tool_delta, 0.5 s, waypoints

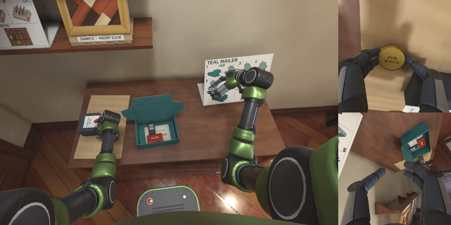R 215 655 503, -61 78 12, -35 -13 -93, 40, tips 0 -29 146, 12 28 147, -12 28 147. L -350 931 355, 0 100 0, -99 0 -15, 50, tips 0 29 144, 12 -39 146, -12 -37 146. Base. Camera 956, 0 87 49, 100 0 0

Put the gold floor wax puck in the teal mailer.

R500500500500500500499t500501500i500500500m500500500 L501501466499500500484t500482495i500522496m500519497 B500500500
